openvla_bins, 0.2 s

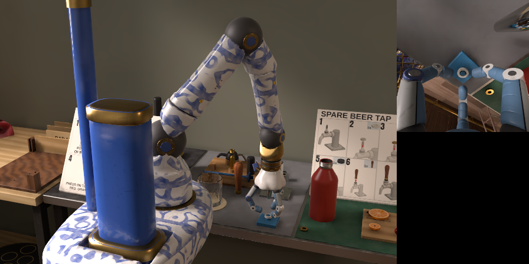R 215 246 1535, 1 94 34, 99 4 -14, 37, tips 0 -27 132, 23 13 132, -23 13 132. Base. Camera 786, -1 -94 -34

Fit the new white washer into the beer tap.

128 139 132 128 128 128 67 128 128 128 128 128 128 128 128 128 128 128 128
